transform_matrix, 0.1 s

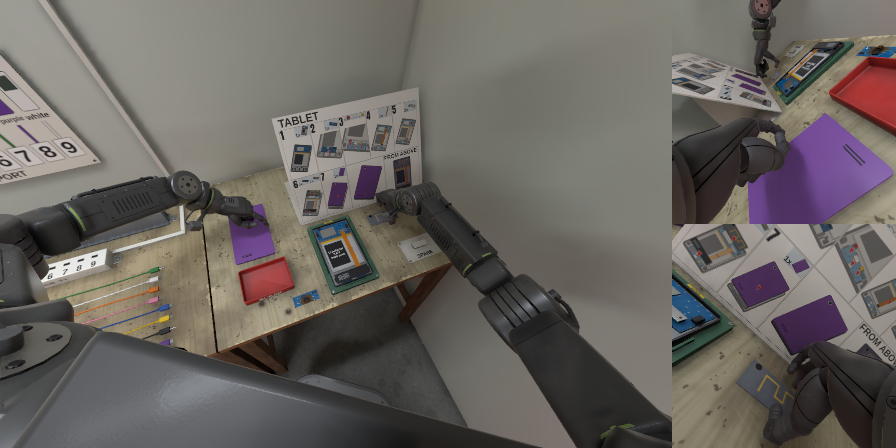R 628 -15 15, 2 2 -100, 83 56 3, 27, tips 13 12 91, 13 67 91, 6 37 62, -8 33 55, -18 33 50. L 475 351 40, -2 -2 -100, -56 83 0, 0, tips 27 -65 80, 24 -92 102, 4 -34 54, -8 -32 50, -19 -31 46. Base. Head 13 54. Camera 125 18 641, 56 13 -82, 22 -97 0
right matrix: -0.559 0.829 0.025 0.628 0.829 0.559 0.018 -0.015 0.001 0.030 -1.000 0.015; gripper: 0.027; thumb: 0.013 0.012 0.091; index: 0.013 0.067 0.091; middle: 0.006 0.037 0.062; ring: -0.008 0.033 0.055; little: -0.018 0.033 0.050
left matrix: -0.828 -0.560 -0.023 0.475 -0.560 0.829 -0.017 0.351 0.028 -0.002 -1.000 0.040; gripper: 0.000; thumb: 0.027 -0.065 0.080; index: 0.024 -0.092 0.102; middle: 0.004 -0.034 0.054; ring: -0.008 -0.032 0.050; little: -0.019 -0.031 0.046
base: 0.000 0.000 0.000
head: 0.225 0.950

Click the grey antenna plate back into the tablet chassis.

right matrix: -0.559 0.829 0.027 0.628 0.829 0.558 0.019 -0.015 0.001 0.033 -0.999 0.012; gripper: 0.028; thumb: 0.013 0.012 0.090; middle: 0.006 0.037 0.063; ring: -0.008 0.034 0.055
left matrix: -0.828 -0.560 -0.023 0.475 -0.560 0.829 -0.017 0.351 0.029 -0.002 -1.000 0.040; middle: 0.004 -0.034 0.053; ring: -0.008 -0.031 0.050; little: -0.018 -0.031 0.046
